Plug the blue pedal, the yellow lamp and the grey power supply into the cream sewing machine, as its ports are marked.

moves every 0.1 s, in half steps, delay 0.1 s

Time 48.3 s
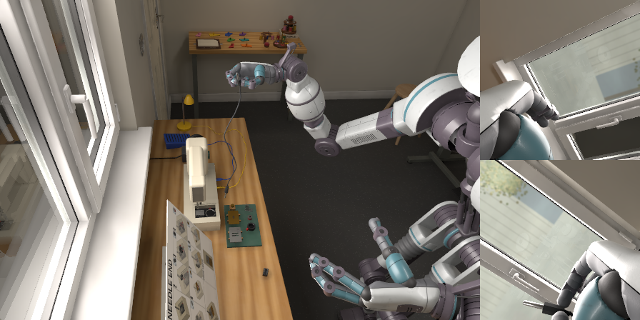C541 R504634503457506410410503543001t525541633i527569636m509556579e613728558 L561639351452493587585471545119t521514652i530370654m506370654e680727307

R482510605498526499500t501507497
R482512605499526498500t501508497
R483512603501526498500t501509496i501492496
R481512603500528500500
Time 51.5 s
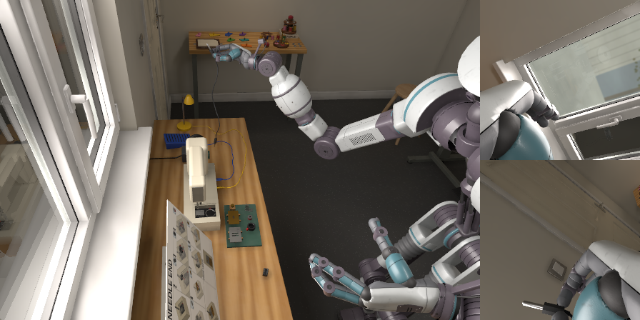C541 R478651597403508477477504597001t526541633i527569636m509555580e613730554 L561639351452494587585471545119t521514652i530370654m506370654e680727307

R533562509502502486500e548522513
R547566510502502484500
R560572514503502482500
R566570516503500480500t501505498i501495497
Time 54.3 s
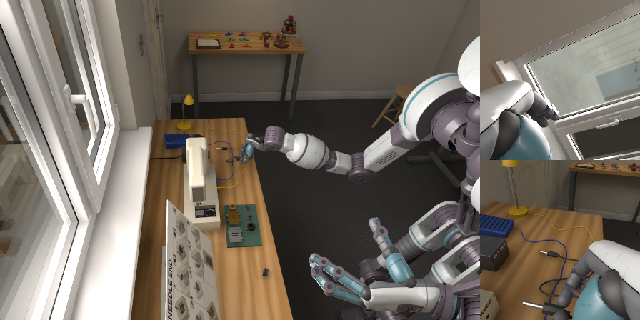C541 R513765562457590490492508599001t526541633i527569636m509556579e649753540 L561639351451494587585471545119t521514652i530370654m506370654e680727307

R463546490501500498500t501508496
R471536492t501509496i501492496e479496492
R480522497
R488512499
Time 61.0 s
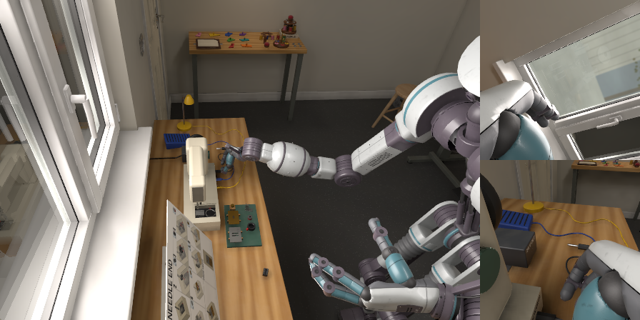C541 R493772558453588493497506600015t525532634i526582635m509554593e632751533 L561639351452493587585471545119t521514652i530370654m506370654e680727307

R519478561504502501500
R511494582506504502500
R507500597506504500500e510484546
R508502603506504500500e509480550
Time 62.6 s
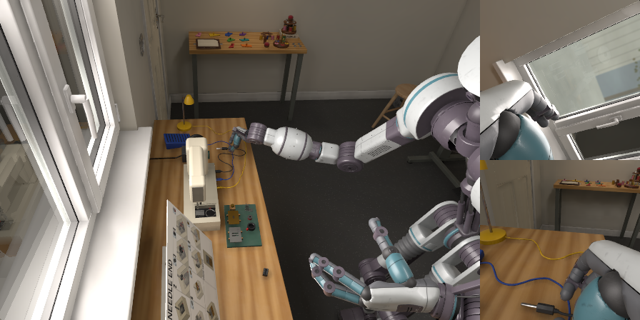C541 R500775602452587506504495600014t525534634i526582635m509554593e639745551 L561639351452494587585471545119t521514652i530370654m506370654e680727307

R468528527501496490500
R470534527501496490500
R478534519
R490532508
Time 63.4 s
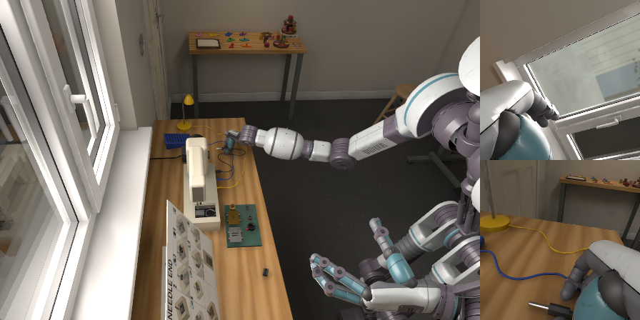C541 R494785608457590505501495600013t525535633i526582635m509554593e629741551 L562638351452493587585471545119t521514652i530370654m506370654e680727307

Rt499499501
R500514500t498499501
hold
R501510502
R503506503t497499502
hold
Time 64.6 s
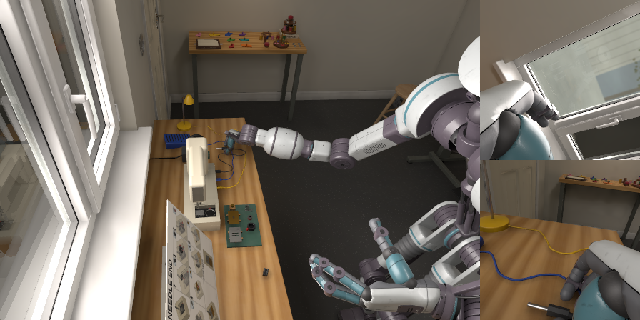C541 R494784609457590505501495600013t525534634i526581635m509554593e630741551 L561639351452493587585471545119t521514652i530370654m506370654e680727307

Rt499504500i500495500
Ri501495500
Rt499502500i501495500
R502508501t499502500i501495500
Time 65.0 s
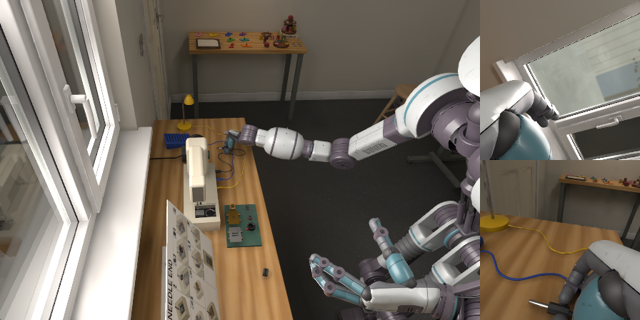C541 R494785609457590505501495600006t525538633i527574636m509554593e630742551 L561639351452493587585471545119t521514652i530370654m506370654e680727307

Rt499504500i500495500
Rt499504500i500499500
Rt499503499i500497498m500500499
Rt499506497i501493496m500500496
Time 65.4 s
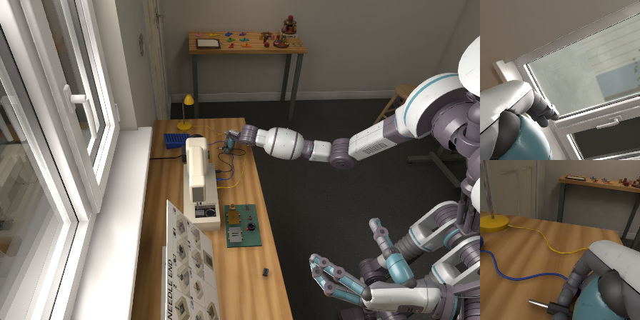C541 R494785609457590505501495600003t525540634i527571636m509554593e630742551 L561639351452493587585471545119t521514652i530370654m506370654e680727307

Rt500509496i502491495
R502504501m500500496
R502492501m500500496e502496509
R501476498498500499500m500500496
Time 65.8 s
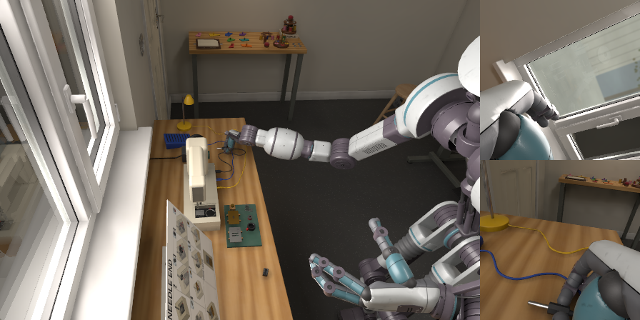C541 R494785609458590505501495600001t525541632i528570635m509555588e630742551 L561639351452493587585471545119t521514652i530370654m506370654e680727307

R494458492490498499500t500507498i501493497m500500496
R489452480480494497500t500504499i500495499m500500496
R483462464474492497500m500500496
R477480448472492497500m500500496
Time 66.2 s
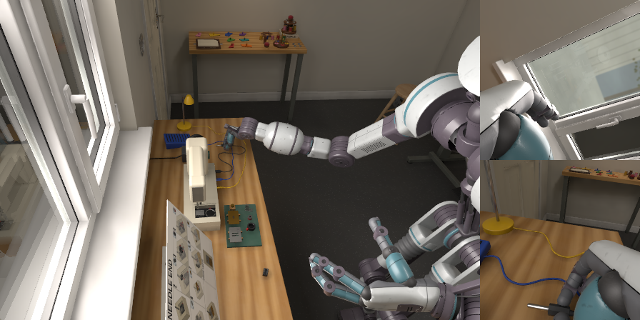C541 R493777606459591496499504600001t524541633i527570636m509555583e629740553 L561638351452493587585471545119t521514652i530370654m506370654e680727307

R474496441472492495500t501504499i501496498m500501497
R473500445474492495500
R480502457482494497500t501505498i501495497
R488500474488496499500t501504498i501496497
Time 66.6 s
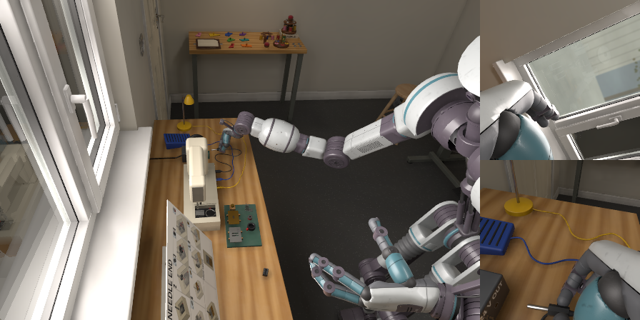C541 R488776594461589477494523597002t524540633i527570636m509556579e622739550 L561639351452493587585471545119t521514652i530370654m506370654e680727307

R497500489
hold
hold
hold
R485508500500504500500
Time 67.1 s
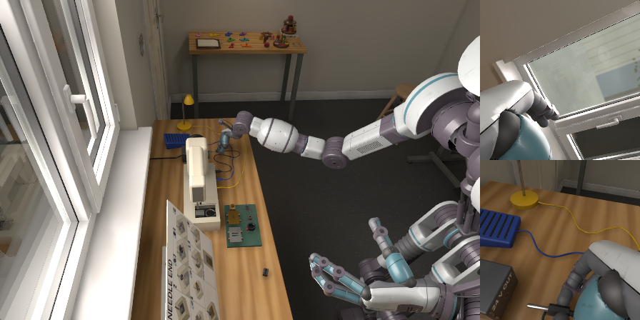C541 R487776591462589473493526596002t524540633i528570635m509556579e620738548 L561638351452494587585471545119t521514652i530370654m506370654e680727307

R473514501501508498500
R465518501501510498500e461482490
R465516501500510500500i500496498e465482491
R471510499500506500500t501505498
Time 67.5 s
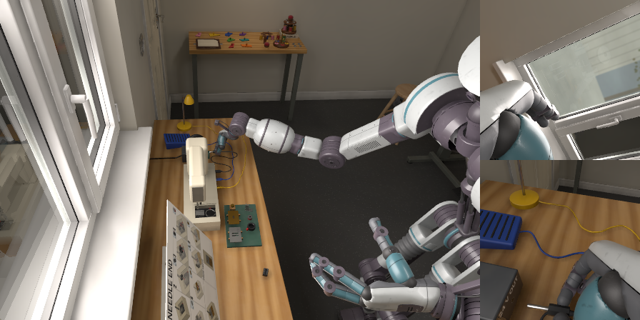C541 R482778592461589475498526596002t524540633i528570635m509556579e615736547 L561638351451494587585471545119t521514652i530370654m506370654e680727307

R478502496t501506498i501495498
R480500497t501505498
R480500497t501504498i501496498
hold
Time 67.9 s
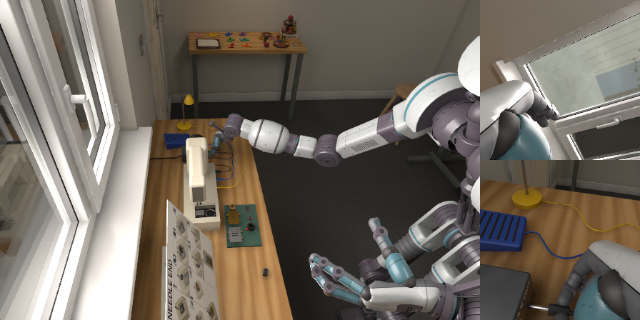C541 R477780591461589476500526596002t524541633i527570636m509556579e610733545 L561639351452494587585471545119t521514652i530370654m506370654e680727307

hold
hold
R500498500
hold
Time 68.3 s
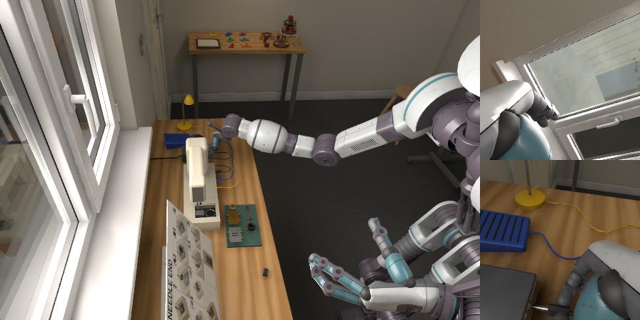C541 R476780591461589476500526596002t524540633i527570636m509556579e608732545 L561639351452494587585471545119t521514652i530370654m506370654e680727307

hold
R498500499500502500500t501505498i501495497m500500501
R498502499500504500500t501509497i501491496m500500502
R492502498501508498500t502512495i502489494m500500501
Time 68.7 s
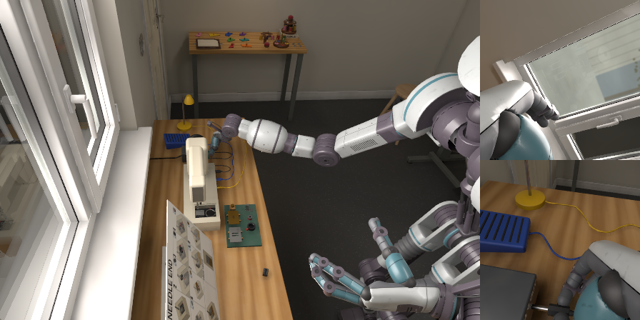C541 R476780591461589476501526596002t524540633i528570636m509556579e608732545 L561639351452494587585471545119t521514652i530370654m506370654e680727307

R486500496501512496500i502489494m500500499
R483498495501512496500t502514494i503487493
R478500496501508498500
R476500498501506498500t504516493i502485492
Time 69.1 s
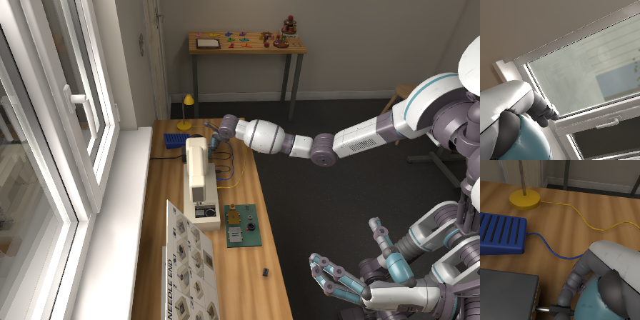C541 R474780591461590479508526596001t522541633i528569635m509556579e604731542 L561638351452493587585471545119t521514652i530370654m506370654e680727307

R474500495501506498500t505518491i501482489
R476500496502506499500t506520489i502480486
R476500496t506523488i504478485
R476500498t507525486i506476483
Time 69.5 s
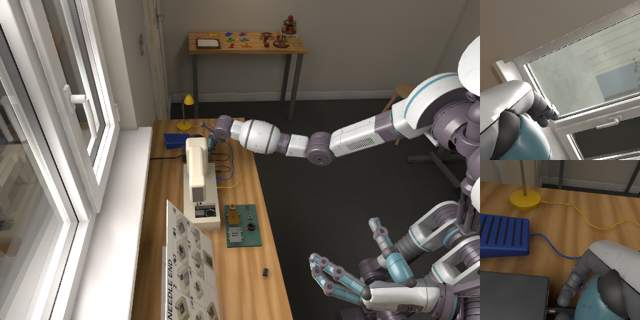C541 R470780591461590481512526596000t521542633i527570636m509556579e599727540 L561638351452494587585471545119t521514652i530370654m506370654e680727307

R478500498m500500499
hold
R488498497
hold
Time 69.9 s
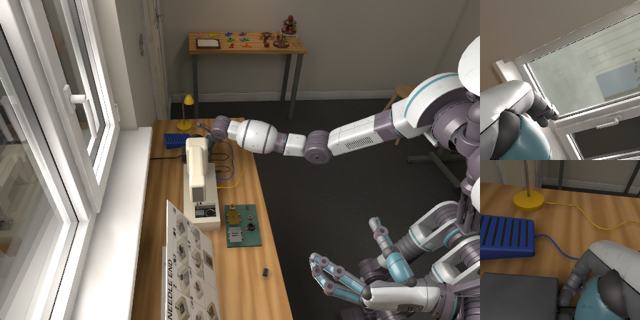C541 R467780590461590481513525596000t521543633i527569636m509556578e596725540 L561638351452494587585471545119t521514652i530370654m506370654e680727307

hold
hold
R496500499t506518491i504482489
R500500500t502505498i501494498
Rt500499500i500501500
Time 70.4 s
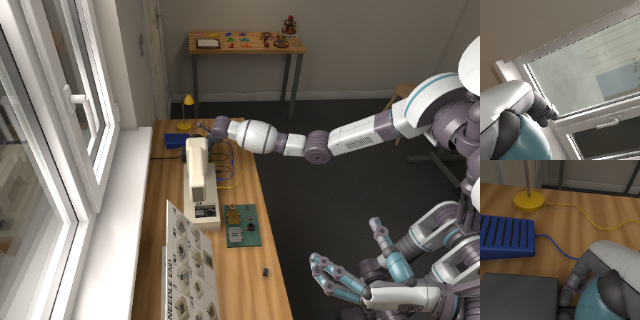C541 R467780590460590481513525596000t521543633i527569636m509556578e596725540 L561638351452494587585471545119t521514652i530370654m506370654e680727307

R498500499
Rt500499500
R500502500t501499500i500500499
R508502502500496500500t501496500i500503500
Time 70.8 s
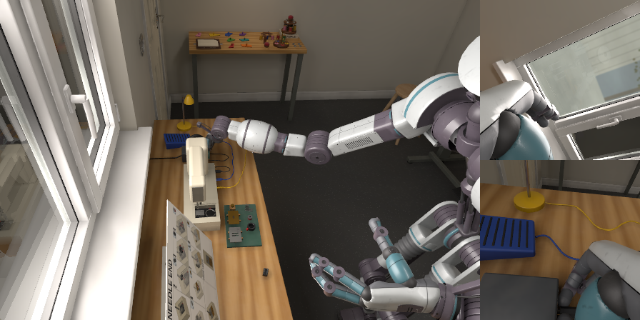C541 R467780590460590481513525596001t520541633i527571637m509556578e596725540 L561639351452494587585471545119t521514652i530370654m506370654e680727307

R516504502499492502500t503492500i499509499m500499505
R526504503499488504500t503492500i498511499m500498509
R530502504499488504500t502497500i499506499m500498509
R526500505499490504500t502501500i500501500m500500508
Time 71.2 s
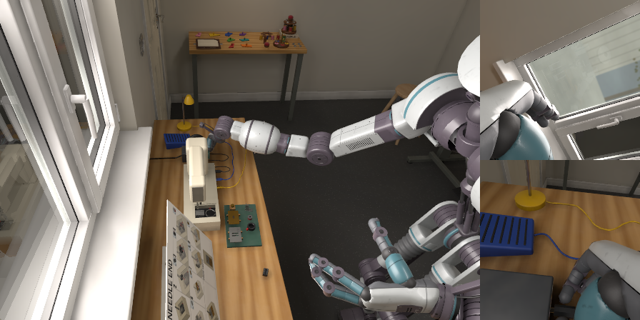C541 R470781590460589479508526596012t522534633i526579635m509554583e601729541 L561639351452494587585471545119t521514652i530370654m506370654e680727307

R518500503499492502500t501503500m500501506
R510502503i500499500
Ri500499500
hold
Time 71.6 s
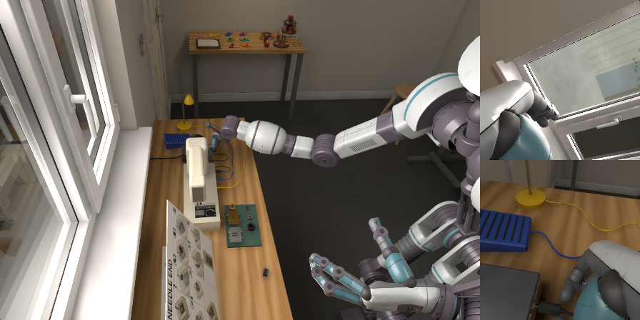C541 R474781591460589477502526597011t524536633i526580635m509554592e607732543 L561639351452494587585471545119t521514652i530370654m506370654e680727307

hold
R496500499i500498500
R494500498t500504500i500495500
R494500498
Ri501495500
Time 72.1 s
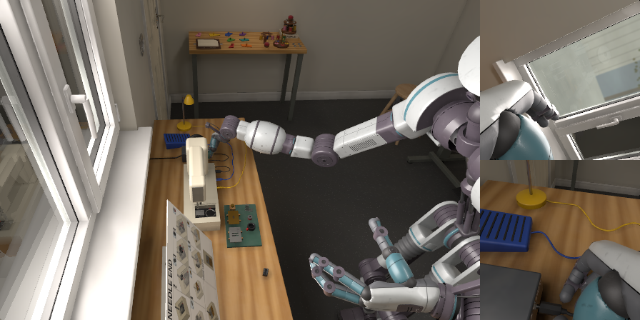C541 R474781591460589477502526597008t524537633i526578635m509554592e606732543 L561639351452494587585471545119t521514652i530370654m506370654e680727307

Rt500503500i501495500
Rt500497500i500495500
Ri500498500
Rt501508496i501492495m500500499
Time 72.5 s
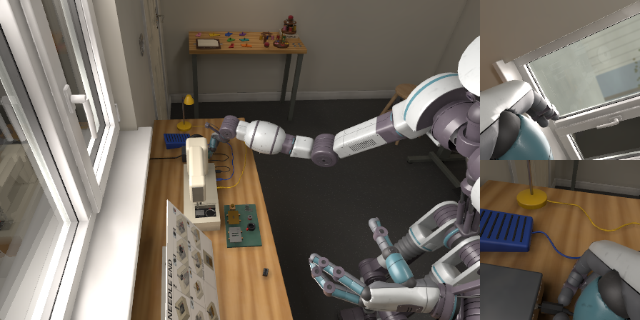C541 R473781591460589477502526597003t524540633i527572636m509554592e606731543 L561639351452494587585471545119t521514652i530370654m506370654e680727307

R499500498t502519491i503484490m500500496
R497498497t504525487i505479485
R491498495i502480487m500500496
R486498492t504524487i500478485m500500496
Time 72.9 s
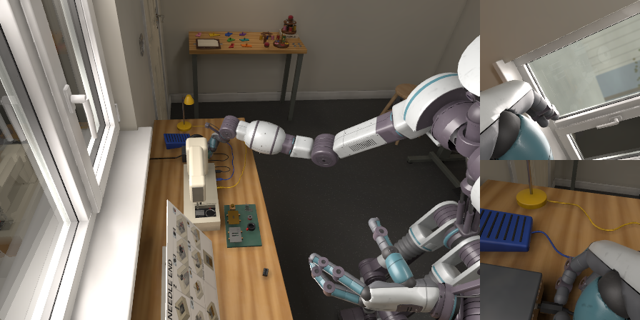C541 R473781591460589477502526597000t524542632i532570635m509554589e606731543 L561639351452494587585471545119t521514652i530370654m506370654e680727307

R485500494t506524488m500500496
R483500495m500500496
R483500495m500500496
hold
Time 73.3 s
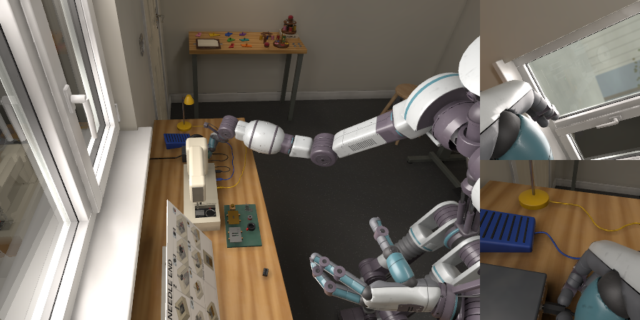C541 R472781590460589477502526597000t521543632i527570635m509555584e604730542 L561638351452493587585471545119t521514652i530370654m506370654e680727307

Rm500500496
hold
hold
R494500498t508523487m500501499
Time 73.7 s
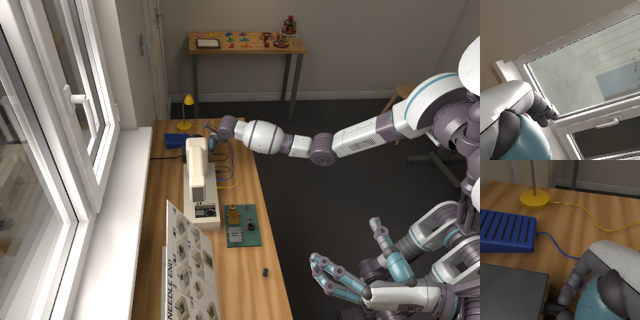C541 R471781590460589477502526597000t521543632i527570635m509555579e603730542 L561638351452493587585471545119t521514652i530370654m506370654e680727307

R498500499
R500500500
R500500500
R500500500
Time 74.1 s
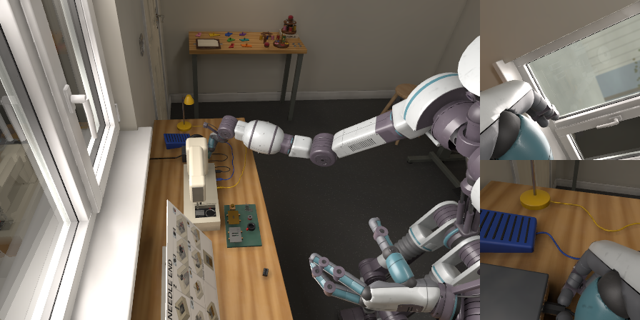C541 R471781590460589477501526597000t521543632i527570635m509555578e604730542 L561638351451494587585471545119t521514652i530370654m506370654e680727307

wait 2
Rt504512495i502488494
Rt499500500i500499500
Rt500499500i500501500
hold
R500502500t501500499i500501499
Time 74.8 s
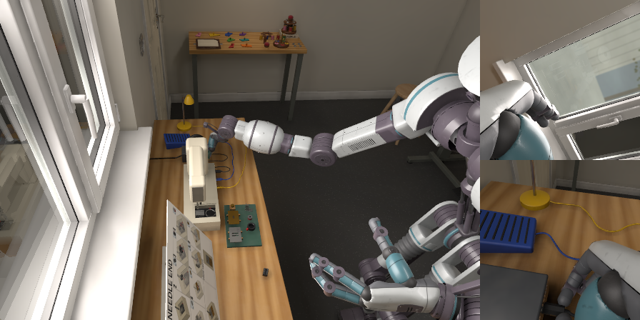C541 R471781591460589477502526597002t521541633i527571635m509555578e604730542 L561639351452494587585471545119t521514652i530370654m506370654e680727307

Rt501499500
Rt500495500i499505500m500500501
Rt502491501i499511500m500499507
Rt503491500i499511500m500498509
Rt502497500i499506500m500499509
Rt501501500m500500507
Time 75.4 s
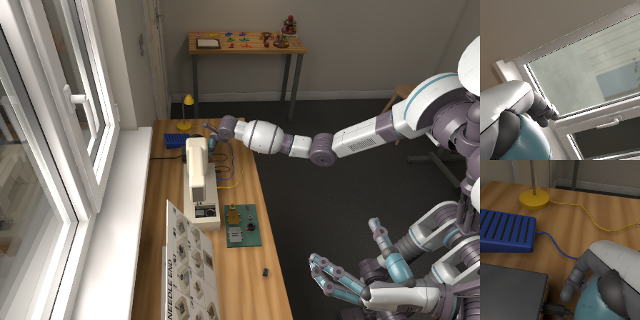C541 R472781591460589477502526597014t523533633i526581635m509554585e604730542 L561639351452494587585471545119t521514652i530370654m506370654e680727307

Ri500499501
Rm499501503
hold
Rm500500501
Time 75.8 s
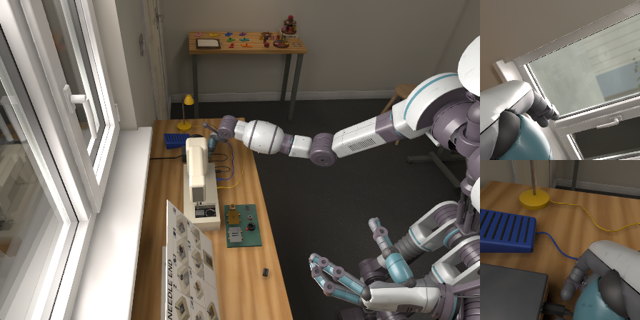C541 R472781591460589477502526597014t524534633i526582636m508554592e604730542 L561639351452494587585471545119t521514652i530370654m506370654e680727307

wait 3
R508484502
R520466503
R544448507e541518525
R563436511
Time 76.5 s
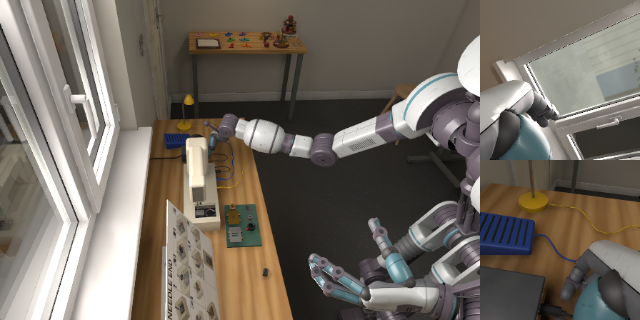C541 R473778591460589477502526597014t524534633i526582636m509554593e606731543 L561639351452494587585471545119t521514652i530370654m506370654e680727307

R577426514
R581424513
R577428514
R567438512
